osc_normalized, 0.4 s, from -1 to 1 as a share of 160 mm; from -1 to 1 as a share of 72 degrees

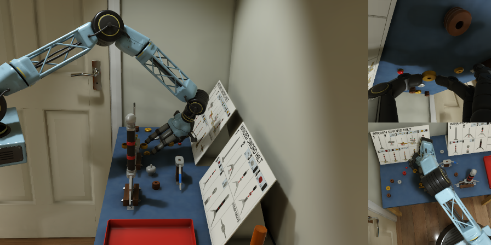R 789 91 41, -21 49 -84, -97 -24 10, 27, tips 0 -28 158, 30 108 170, 0 23 160, -30 106 171. Camera 113 -1361 791, 42 82 -37, 90 -44 4

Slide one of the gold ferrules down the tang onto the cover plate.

[0.165, -0.153, 0.579, 0.005, -0.005, -0.001, 0.84, 0.000, -0.006, 0.001, 0.000, 0.022, -0.011, 0.000, 0.006, 0.007, 0.000, 0.019, -0.010]
